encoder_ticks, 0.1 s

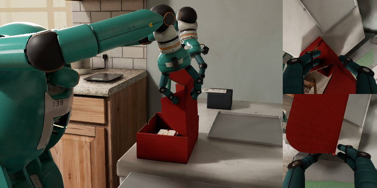R joints 97 52 -60 79 94 -82 29, 602 -112 206, 21 30 -93, 91 29 30, 38, tips 0 -28 146, 12 27 147, -12 27 147. L joints 97 51 -59 78 -86 83 7, 597 105 206, 19 -30 -93, 71 -61 34, 46, tips 0 32 145, 12 -31 146, -12 -32 146. Torso joints 462. Base. Camera 774 -1059 435, -29 93 -23, 95 30 -1
3155,2641,1369,2942,3118,1114,2374,38,0,-28,146,12,27,147,-12,27,147,3155,2630,1376,2939,1075,2994,2127,46,0,32,145,12,-31,146,-12,-32,146,462,0,0,2048

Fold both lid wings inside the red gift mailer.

3148,2648,1369,2992,3100,1132,2408,39,0,-28,146,12,27,147,-12,27,147,3146,2639,1376,2991,1060,2972,2194,46,0,33,145,12,-32,146,-12,-31,146,463,0,0,2048
